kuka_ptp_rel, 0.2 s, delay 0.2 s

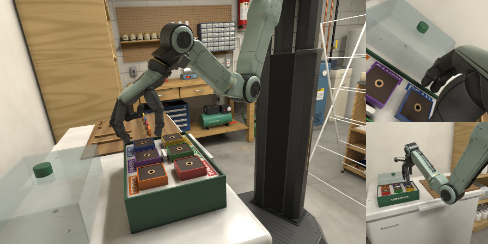R joints 3 18 109 -14 -93 20, 657 -64 114, 0 1 -100, 88 -47 0, 64, tips 20 14 148, 31 97 150, 8 98 150, -14 48 79. Torso joints 678. Base. Camera 915 393 297, -63 -71 -30, -73 68 -8

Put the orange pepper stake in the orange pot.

PTP_REL {A1 3.46, A2 -1.80, A3 3.07, A4 2.00, A5 -0.63, A6 -2.89}
GRIP(38.4)
SET_thumb({thumb_x 0.1, thumb_y 6.5, thumb_z 0.0})
SET_index({index_x 0.0, index_y -6.9, index_z 0.0})
SET_middle({middle_x 0.0, middle_y -7.4, middle_z 0.0})
